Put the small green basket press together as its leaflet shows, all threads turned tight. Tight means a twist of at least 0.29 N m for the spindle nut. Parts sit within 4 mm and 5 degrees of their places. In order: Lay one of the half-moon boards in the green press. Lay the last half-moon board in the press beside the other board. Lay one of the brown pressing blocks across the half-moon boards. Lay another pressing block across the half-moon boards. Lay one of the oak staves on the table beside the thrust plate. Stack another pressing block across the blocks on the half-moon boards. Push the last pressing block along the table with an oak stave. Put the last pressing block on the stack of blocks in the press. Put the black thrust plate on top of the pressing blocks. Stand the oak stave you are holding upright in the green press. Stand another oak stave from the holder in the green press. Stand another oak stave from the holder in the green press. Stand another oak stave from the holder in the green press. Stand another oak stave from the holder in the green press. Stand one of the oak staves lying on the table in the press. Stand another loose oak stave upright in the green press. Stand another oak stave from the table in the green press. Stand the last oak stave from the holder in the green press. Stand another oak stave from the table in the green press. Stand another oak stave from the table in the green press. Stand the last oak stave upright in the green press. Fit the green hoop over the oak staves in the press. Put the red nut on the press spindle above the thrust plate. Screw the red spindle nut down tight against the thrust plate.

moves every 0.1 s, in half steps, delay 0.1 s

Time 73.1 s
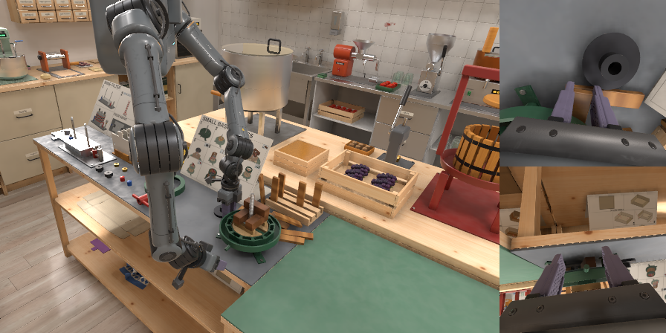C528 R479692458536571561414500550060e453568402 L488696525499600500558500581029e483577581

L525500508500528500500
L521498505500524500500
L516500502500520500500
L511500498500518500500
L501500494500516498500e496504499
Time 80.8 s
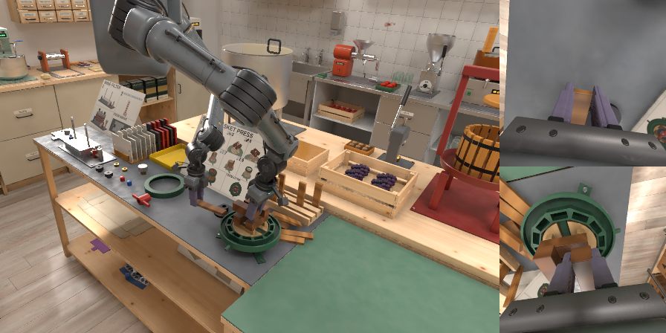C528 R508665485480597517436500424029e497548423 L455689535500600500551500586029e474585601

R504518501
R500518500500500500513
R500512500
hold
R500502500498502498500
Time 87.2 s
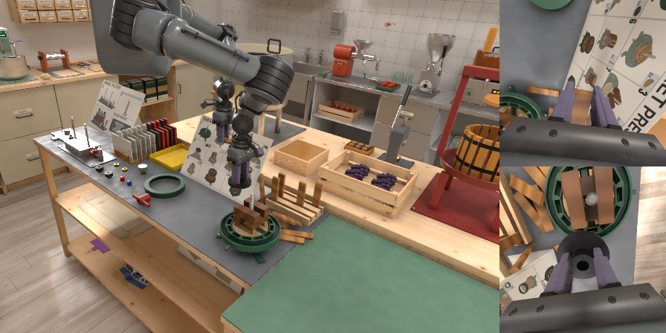C528 R499645509501600501436501423035e509540444 L478641582500600500551500586029e474547651

R540468431
R531500443
R523524460
R511520480
R503504495
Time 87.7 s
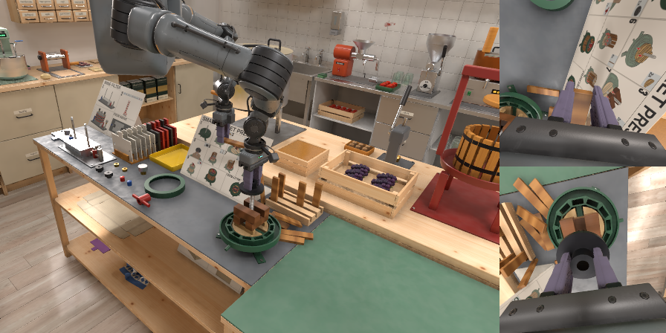C528 R506645496500600501436500423035e505537432 L478641582500600500551500586029e474547651

hold
R500498500500502500500
hold
hold
R504504499
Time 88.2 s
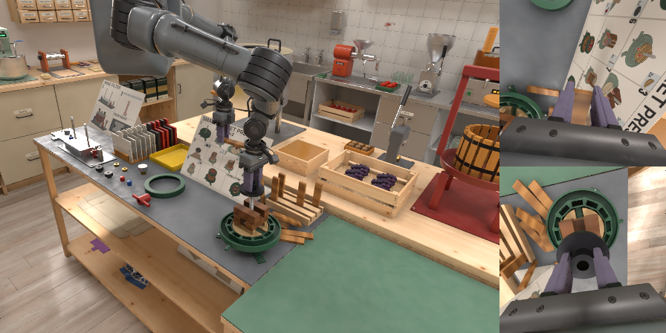C528 R507645496500600501435501424035e505537432 L478641582500600500551500586029e474547651

R509512498498500502500
R505518497
R502518498
R498524500
R500530500
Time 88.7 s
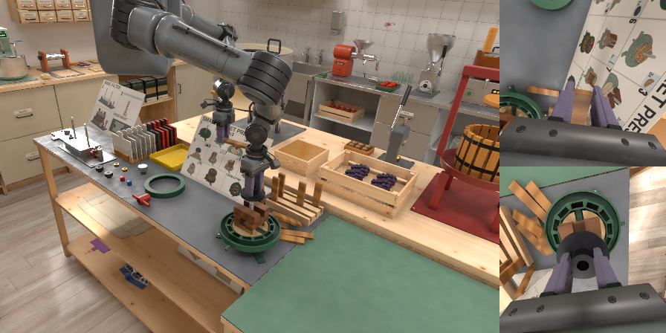C528 R508651495500600500435499424035e505541433 L478641582500600500551500586029e474547651

R500536500
R502538498
R500534500e500514510
R500528500500498498513
R500516500
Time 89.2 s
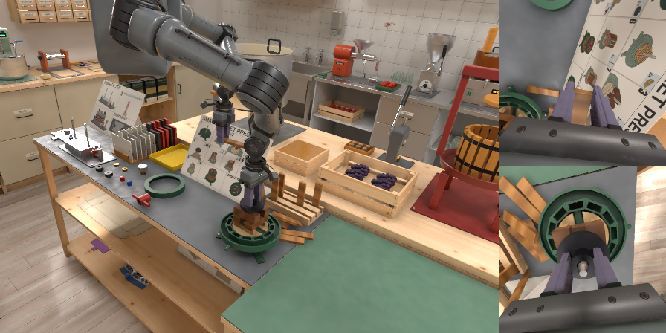C528 R508660495500600500435500424035e504545436 L478641582500600500551500586029e474547651

hold
hold
hold
hold
hold
hold
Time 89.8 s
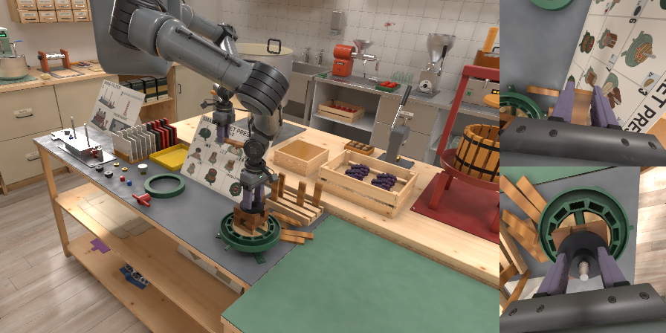C528 R508661495500600500436500423047e504546436 L478641582500600500551500586029e474547651

R498478498 L514480501
R498454500 L530460503e519462498
R496440509 L542448503e530440494
R483440519 L545444502e532430493
R459456538 L545442502e528426492
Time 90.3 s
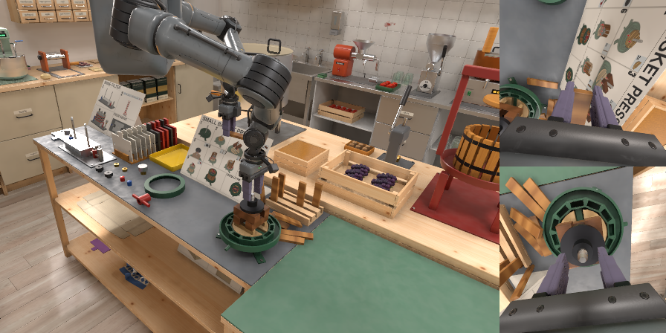C528 R506651496501600500436500423048e505542434 L485632583500600500550500586029e478539651

R438478558 L543444501e520436492
R426492567500500502500 L538450504e513442495
R429496562 L532460503e510452492
R459496536 L518476500e504472499
R487498511 Le502488498
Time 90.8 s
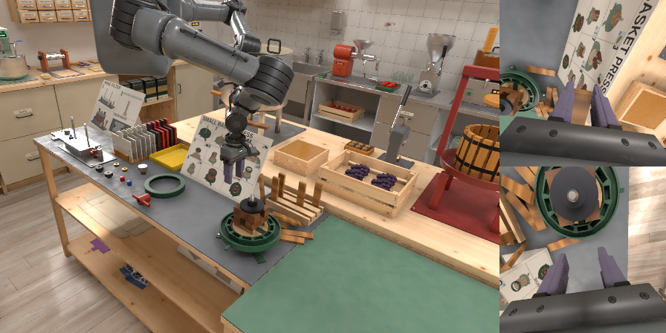C528 R490646511500600500436500423048e509544447 L495619583500600501550500586029e483522649

hold
hold
hold
B500502497
B501505490
B501509482
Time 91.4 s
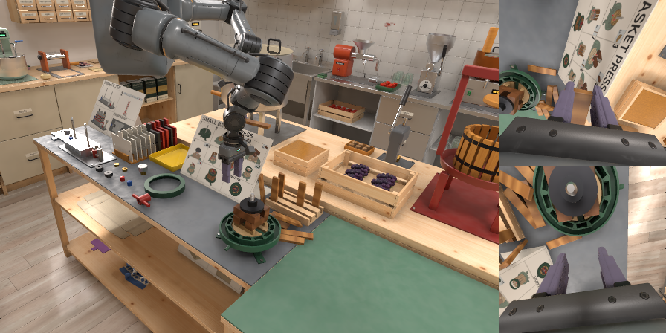C528 R489646512500600500435500424048e509545448 L495619583500600500551500586029e484520649

B502512475
B503516468
B503519461
B503522455
B504525450
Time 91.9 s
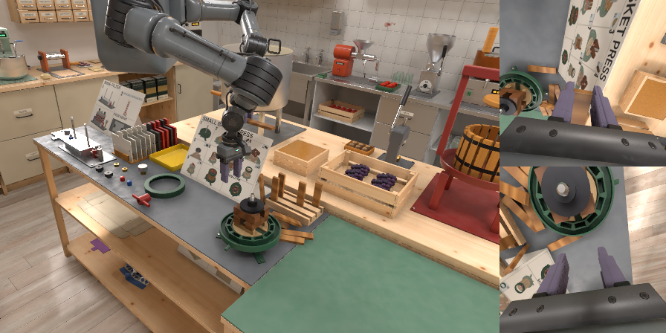C528 R488646511500600500426500432048e497545446 L503619582500600501561500579029e502521648

B505528444
B506531439
B507533434
B507534430
B507536427
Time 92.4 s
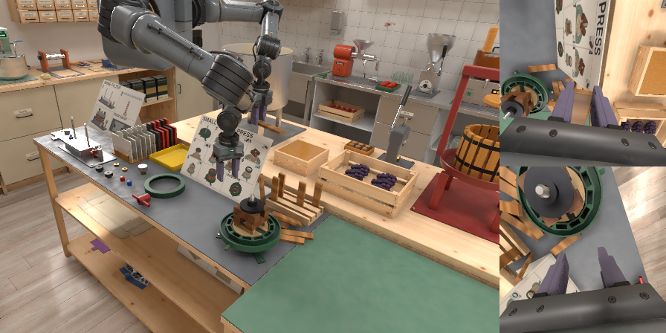C528 R485646512500600500413500451048e478545446 L516619577500600501578500563029e532521641

B507537424
B508539422
B509540420
B509540419
B508540418
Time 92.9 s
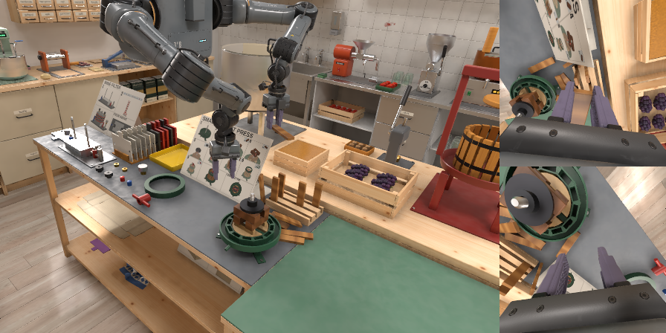C528 R482646514500600500402500480048e456545452 L531619566500600501593500536029e565520622

B508540419
B508539420
B508538422
B508537424
B507537426
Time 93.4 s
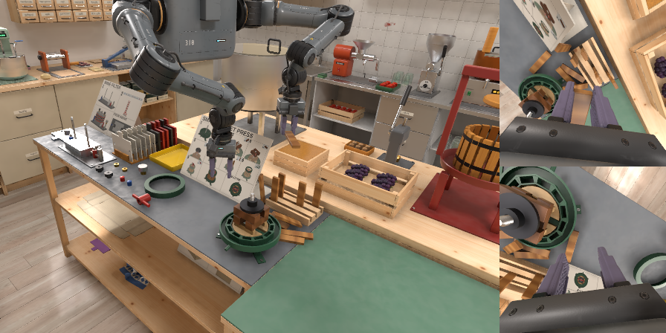C528 R479646516500600500400500508048e439545463 L541619552500600501600500509029e587520600

B507535430
B506532434
B506530439
B505528444
B504525449
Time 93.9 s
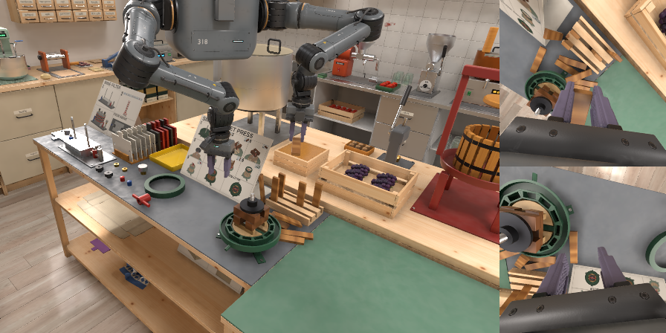C528 R477646518500600500406500534048e425545478 L547619537500600501598500482029e604520571

B504522455
B503519462
B503516468
B502512475
B501509482
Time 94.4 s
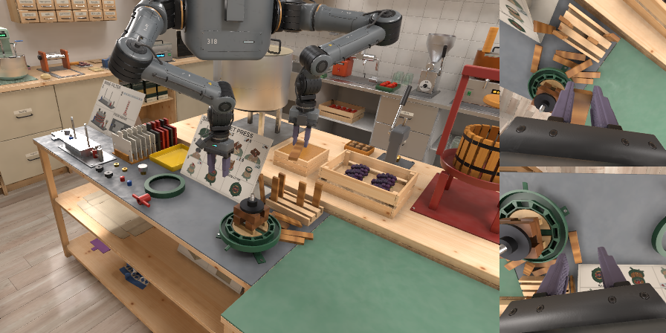C528 R477646520500600500413500550048e417545490 L548619527500600501594500465029e611521548

B501505489
hold
hold
hold
hold
